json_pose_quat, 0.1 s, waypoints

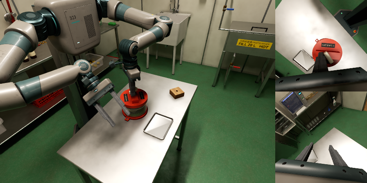R 580 -279 200, 74 -5 -67, -51 -69 -51, 70. L 501 -77 162, 0 0 -100, -84 55 0, 0. Camera 919 -607 700, -46 64 -62, 83 56 -5
{"right": {"position": [0.580, -0.279, 0.200], "rotation": [0.136, -0.837, 0.367, -0.383], "gripper": 0.070}, "left": {"position": [0.501, -0.077, 0.162], "rotation": [0.001, -0.475, 0.880, -0.001], "gripper": 0.000}}

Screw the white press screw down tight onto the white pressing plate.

{"right": {"position": [0.581, -0.280, 0.200]}, "left": {"position": [0.490, -0.080, 0.187], "rotation": [0.005, -0.477, 0.879, -0.001]}}
